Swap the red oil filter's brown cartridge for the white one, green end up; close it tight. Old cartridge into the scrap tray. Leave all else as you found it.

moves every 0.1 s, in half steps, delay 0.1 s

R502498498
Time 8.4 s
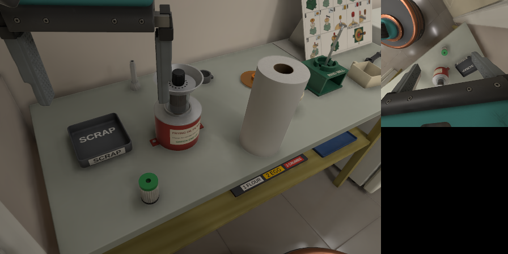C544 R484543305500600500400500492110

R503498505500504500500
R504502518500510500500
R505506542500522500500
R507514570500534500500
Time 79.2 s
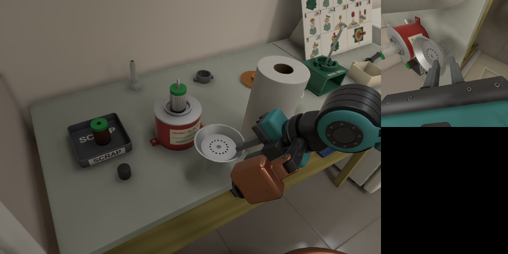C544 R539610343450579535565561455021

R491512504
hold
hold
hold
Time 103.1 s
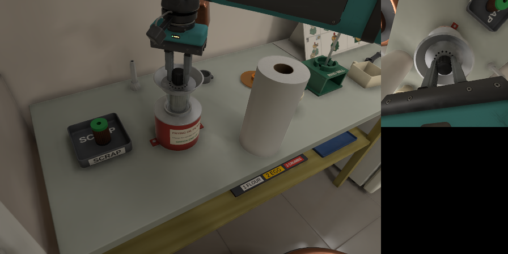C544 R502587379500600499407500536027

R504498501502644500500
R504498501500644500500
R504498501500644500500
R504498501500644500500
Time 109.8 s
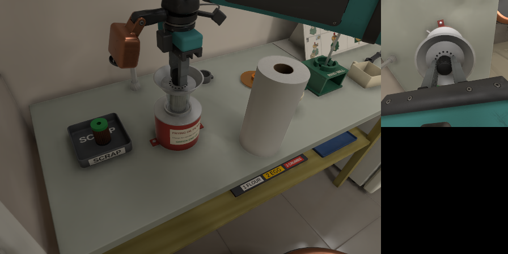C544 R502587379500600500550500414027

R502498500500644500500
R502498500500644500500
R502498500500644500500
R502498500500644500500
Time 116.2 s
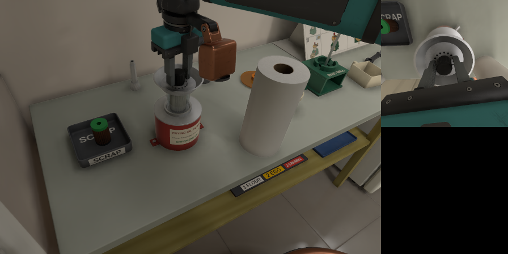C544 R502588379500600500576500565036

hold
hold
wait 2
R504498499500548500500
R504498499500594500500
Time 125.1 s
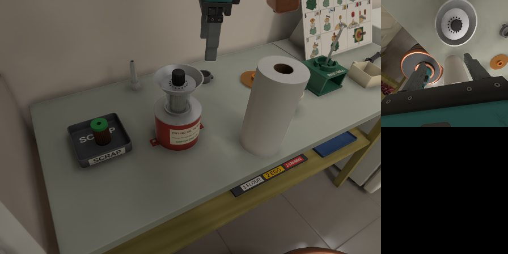C544 R517560368500600499495501600080

done
